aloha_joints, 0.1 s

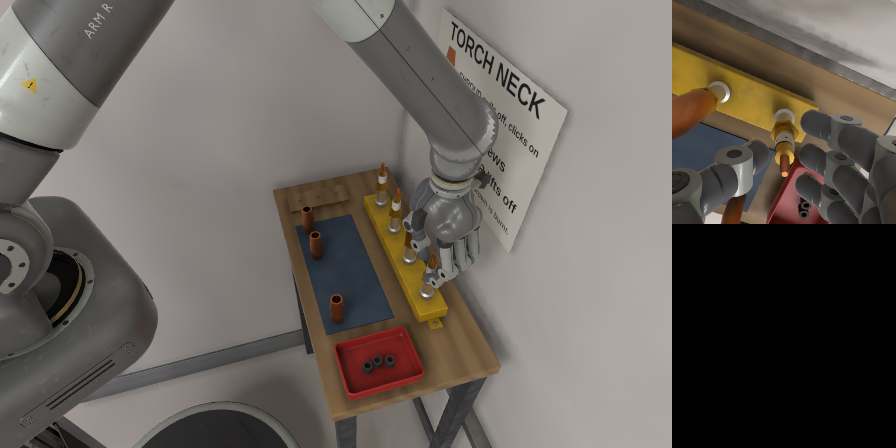R joints -1 49 -31 100 23 48 39, 577 -210 1002, 0 0 -100, -16 -99 0, 24, tips 0 -24 176, 30 22 178, 0 23 178, -30 22 178. Torso joints 938. Base. Camera 126 -442 1611, 47 50 -73, 71 -71 -3
[-0.020, 0.848, -0.532, 1.750, 0.393, 0.837, 0.676, 0.16, 0.000, -0.024, 0.176, 0.030, 0.022, 0.178, 0.000, 0.023, 0.178, -0.030, 0.022, 0.178, 0.938, 0.000, 0.000, 0.000]

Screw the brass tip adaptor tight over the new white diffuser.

[0.075, 0.811, -0.404, 1.752, 0.263, 0.790, 0.293, 0.16, 0.000, -0.024, 0.175, 0.030, 0.022, 0.178, 0.000, 0.023, 0.178, -0.030, 0.023, 0.178, 0.938, 0.000, 0.000, 0.000]
